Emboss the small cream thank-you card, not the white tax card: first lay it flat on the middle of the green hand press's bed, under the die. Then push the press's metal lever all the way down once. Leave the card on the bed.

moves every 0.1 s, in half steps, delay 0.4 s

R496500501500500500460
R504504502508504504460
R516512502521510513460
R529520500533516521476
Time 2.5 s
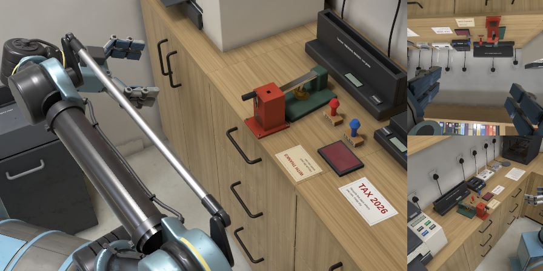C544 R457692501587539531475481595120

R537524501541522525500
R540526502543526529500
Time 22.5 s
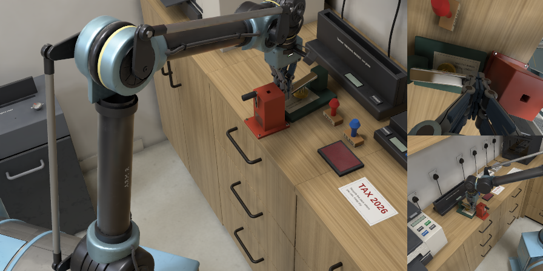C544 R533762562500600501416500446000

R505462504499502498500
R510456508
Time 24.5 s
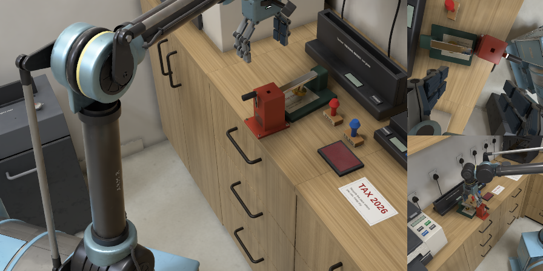C544 R521730568501600500415500447111

hold
hold
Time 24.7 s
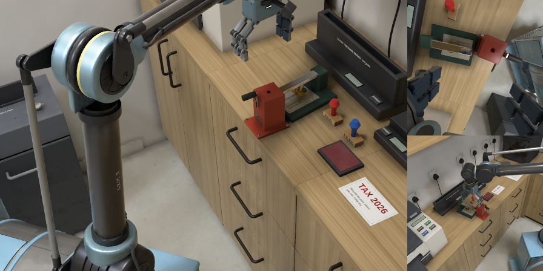C544 R521730568500600500415500447120

hold
hold
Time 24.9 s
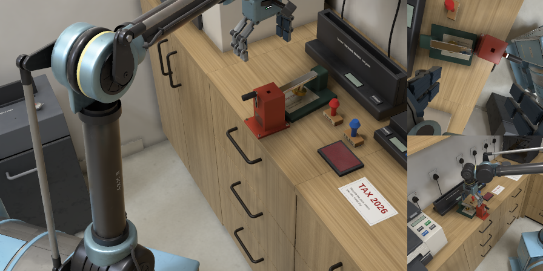C544 R521730568500600500415500447120

hold
hold
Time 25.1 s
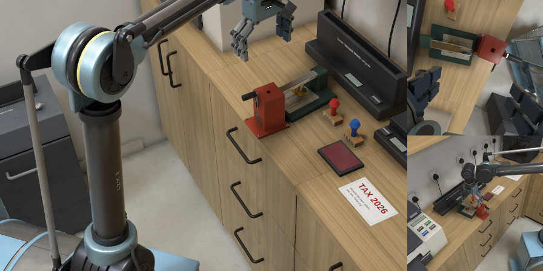C544 R521730568500600500415500447120

hold
hold
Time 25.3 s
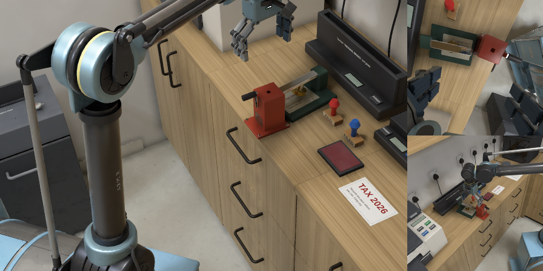C544 R521730568500600500415500447120

hold
hold
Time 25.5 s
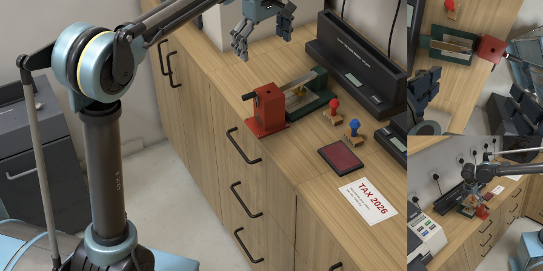C544 R521730568500600500415500447120

done
